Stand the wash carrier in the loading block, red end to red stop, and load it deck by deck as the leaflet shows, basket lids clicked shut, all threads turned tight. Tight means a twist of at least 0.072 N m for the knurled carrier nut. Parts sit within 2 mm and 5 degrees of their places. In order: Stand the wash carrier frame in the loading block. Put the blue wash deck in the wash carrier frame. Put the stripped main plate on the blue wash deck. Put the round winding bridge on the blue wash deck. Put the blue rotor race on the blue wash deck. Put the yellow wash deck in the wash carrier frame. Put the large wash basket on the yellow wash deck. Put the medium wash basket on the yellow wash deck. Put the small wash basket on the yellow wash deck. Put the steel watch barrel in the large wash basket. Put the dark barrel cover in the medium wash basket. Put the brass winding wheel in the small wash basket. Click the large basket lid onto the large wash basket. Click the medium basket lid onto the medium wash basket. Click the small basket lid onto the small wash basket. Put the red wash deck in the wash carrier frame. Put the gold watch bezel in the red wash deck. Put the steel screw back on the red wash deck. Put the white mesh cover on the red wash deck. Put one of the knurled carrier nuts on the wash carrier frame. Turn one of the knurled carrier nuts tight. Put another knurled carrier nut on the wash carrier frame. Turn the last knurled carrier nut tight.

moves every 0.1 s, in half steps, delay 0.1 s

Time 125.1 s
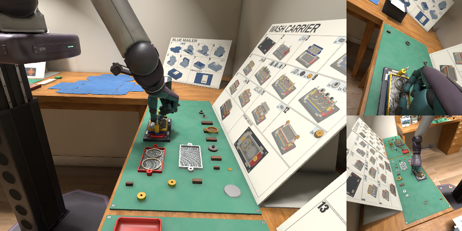C523 R490567396500600500543500591005t518533607i518561608m506544572r490540563l479538558e438438372

R499496502r500500502
R500486500501502498500m500500501r500500502l500500501
R503472497501506498500
R511458486500522500500
R521448473500540500500m500500501
R532452464500558500500
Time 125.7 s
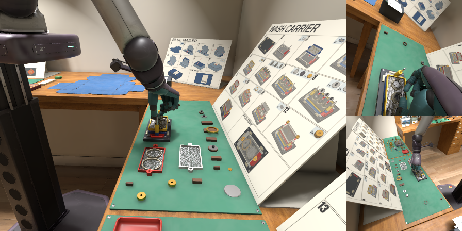C523 R490563395500600500546500589004t518533607i518561608m506544573r490540566l479539559e436436373

R537462458500568500500
R542476454500572500500e480482497
R542484454500574500500e485490493
R543492453498574499500e487500487
R542496451498574499500e484510475
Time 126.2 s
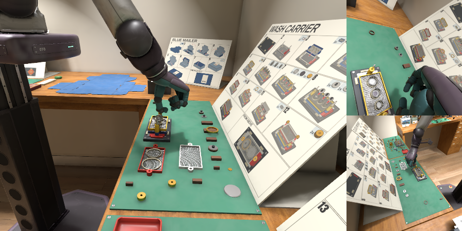C523 R499556386500600500582500557004t518533607i518561608m506544574r490540566l479539559e431430372

R540502453498574499500e478526457
R541506456500574500500e463552427
R541510456500574500500e456578408
R540508453500574500500e464588414
R544508451500574497500e483580441
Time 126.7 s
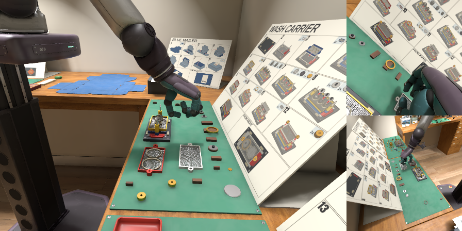C523 R508557377499600500600501506004t518533607i518561608m506544574r490540566l479539559e426436362

R546510449500574497500e510566472
R545516454498574499500e532556495
R545518454498574499500e545550511
R543520455498574499500e555548521
R543522455498574499500e559548529
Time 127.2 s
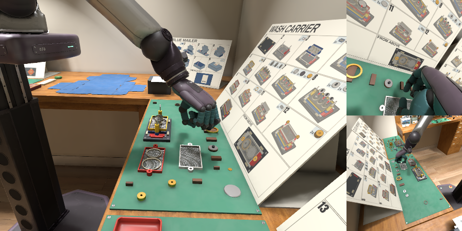C523 R517560366500600501588500453004t518533607i518561608m506544574r490540566l479539559e427450356

R543524455498574499500e562552534
R543526455499574502500e566562540
R543530455499572502500
R543532455500572500500
R541538458498570499500
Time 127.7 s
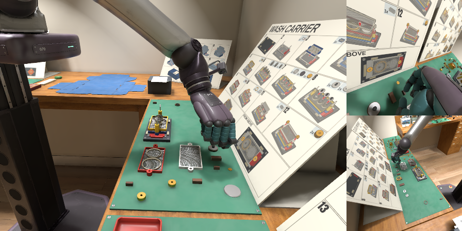C523 R527565356500600501551500414004t518533607i518561608m506544574r490540566l479539559e440462362

R537542460498564499500
R524542473497546500500
R513536484499528502500
R502522494
hold
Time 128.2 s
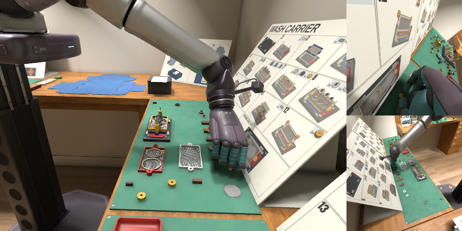C523 R534574348500600500512500401004t518533607i518561608m506544574r490540566l479539559e450478373

hold
hold
R500504500
R498508499
R498510499
